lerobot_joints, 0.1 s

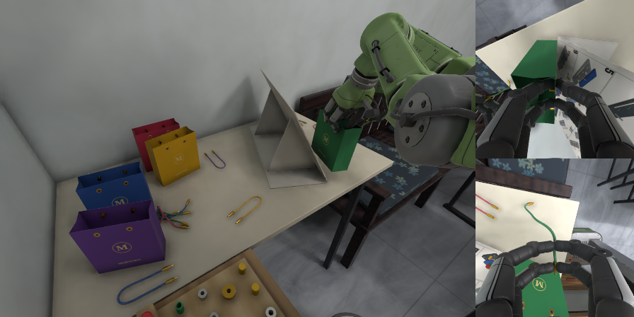R joints 28 -6 47 64 121 143 -88, 430 -398 161, -11 0 -99, -99 -6 11, 0, tips 18 -7 131, 18 6 132, -18 9 130, -18 -9 130. L joints -52 11 39 53 141 102 81, 458 -228 189, 29 -16 -94, 48 88 0, 0, tips 18 6 146, 18 -6 146, -18 -6 146, -18 6 146. Torso joints 834. Base. Camera 178 370 509, 63 -50 -59, -63 -77 -2
{"right_j1.pos": 28.0, "right_j2.pos": -5.8, "right_j3.pos": 46.5, "right_j4.pos": 64.2, "right_j5.pos": 120.9, "right_j6.pos": 142.7, "right_j7.pos": -88.4, "right_grip.pos": 0, "right_thumb_x.pos": 18.3, "right_thumb_y.pos": -6.8, "right_thumb_z.pos": 130.7, "right_index_x.pos": 18.4, "right_index_y.pos": 5.7, "right_index_z.pos": 131.6, "right_middle_x.pos": -18.4, "right_middle_y.pos": 8.8, "right_middle_z.pos": 130.2, "right_ring_x.pos": -18.4, "right_ring_y.pos": -9.0, "right_ring_z.pos": 130.0, "left_j1.pos": -51.7, "left_j2.pos": 10.6, "left_j3.pos": 39.2, "left_j4.pos": 53.3, "left_j5.pos": 140.7, "left_j6.pos": 102.2, "left_j7.pos": 80.9, "left_grip.pos": 0, "left_thumb_x.pos": 18.4, "left_thumb_y.pos": 5.9, "left_thumb_z.pos": 145.9, "left_index_x.pos": 18.4, "left_index_y.pos": -6.4, "left_index_z.pos": 146.0, "left_middle_x.pos": -18.4, "left_middle_y.pos": -6.3, "left_middle_z.pos": 145.9, "left_ring_x.pos": -18.4, "left_ring_y.pos": 6.0, "left_ring_z.pos": 145.7, "t1.pos": 833.8, "forward.pos": 0.0, "left.pos": 0.0, "turn_left.pos": 0.0}

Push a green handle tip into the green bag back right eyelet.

{"right_j1.pos": 26.4, "right_j2.pos": -9.2, "right_j3.pos": 42.2, "right_j4.pos": 70.3, "right_j5.pos": 120.9, "right_j6.pos": 145.0, "right_j7.pos": -68.4, "right_grip.pos": 0, "right_thumb_x.pos": 18.3, "right_thumb_y.pos": 12.1, "right_thumb_z.pos": 115.6, "right_index_x.pos": 18.4, "right_index_y.pos": -23.2, "right_index_z.pos": 106.0, "right_middle_x.pos": -18.4, "right_middle_y.pos": -17.7, "right_middle_z.pos": 108.8, "right_ring_x.pos": -18.4, "right_ring_y.pos": 17.9, "right_ring_z.pos": 108.5, "left_j1.pos": -52.4, "left_j2.pos": 12.1, "left_j3.pos": 34.0, "left_j4.pos": 51.8, "left_j5.pos": 143.9, "left_j6.pos": 94.7, "left_j7.pos": 84.1, "left_grip.pos": 0, "left_thumb_x.pos": 18.4, "left_thumb_y.pos": -7.6, "left_thumb_z.pos": 139.0, "left_index_x.pos": 18.4, "left_index_y.pos": 13.5, "left_index_z.pos": 135.0, "left_middle_x.pos": -18.4, "left_middle_y.pos": 13.7, "left_middle_z.pos": 134.9, "left_ring_x.pos": -18.4, "left_ring_y.pos": -13.3, "left_ring_z.pos": 134.8, "t1.pos": 833.9, "forward.pos": 0.0, "left.pos": 0.0, "turn_left.pos": 0.0}
